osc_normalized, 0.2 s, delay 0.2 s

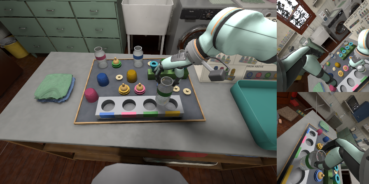R 418 -72 193, -1 -1 -100, 30 95 -1, 34, tips 13 16 104, 18 62 105, 3 62 105. L 406 2 453, 0 0 -100, -100 0 0, 81, tips 13 10 103, 18 -89 104, 3 -90 105. Base. Head 3 45. Camera 153 4 493, 59 4 -81, 6 -100 -1

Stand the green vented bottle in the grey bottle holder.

[-0.010, 0.064, -0.045, 0.001, 0.010, 0.074, 0.52, 0.000, 0.000, 0.000, 0.000, 0.000, 0.000, 0.000, 0.000, 0.000, 0.000, 0.002, 0.000, 0.000, 0.000, 0.000, -1.00, 0.000, 0.000, 0.000, 0.000, 0.000, 0.000, 0.000, 0.000, 0.000, 0.000, 0.000, 0.000, 0.000, 0.000]
